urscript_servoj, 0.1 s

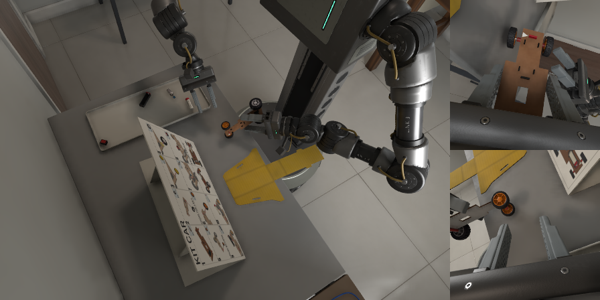R joints 62 39 -86 118 -41 -15 -95, 433 -46 95, 11 70 -70, 92 -33 -19, 40. L joints 8 45 -72 127 16 -20 -66, 350 66 58, 58 -76 -30, 21 -22 95, 59. Torso joints 767. Base. Camera 801 436 1032, -31 -31 -90, -79 61 6
servoj([1.0852, 0.6807, -1.4961, 2.0647, -0.7128, -0.2689, -1.6567]) # right
rq_move(163) # right
servoj([0.1428, 0.7895, -1.2641, 2.2089, 0.2837, -0.3446, -1.1570]) # left
rq_move(119) # left
set_torso([0.767])
set_base([0.000, 0.000, 0.0000])

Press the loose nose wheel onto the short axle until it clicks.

servoj([1.1386, 0.7600, -1.5137, 2.0036, -0.7896, -0.1195, -1.8139]) # right
servoj([0.1794, 0.8082, -1.2628, 2.2533, 0.2409, -0.3903, -1.1283]) # left
rq_move(124) # left
set_base([0.000, 0.000, 0.0003])
